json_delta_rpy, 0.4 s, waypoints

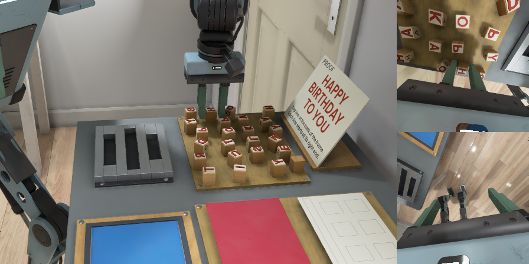R 387 -192 194, 0 0 -100, 0 -100 0, 110. L 476 269 25, -1 0 -100, -70 -71 0, 29. Base. Camera 963 -470 493, -50 71 -51, 81 59 4

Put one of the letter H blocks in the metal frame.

{"right": {"position": {"x": 0.0, "y": 0.0, "z": -0.1}}, "left": {"position": {"x": 0.0, "y": 0.0, "z": 3.5}, "grip": 0.00}, "base": {"forward": -0.1, "left": -0.1, "turn_left": 0.0}}
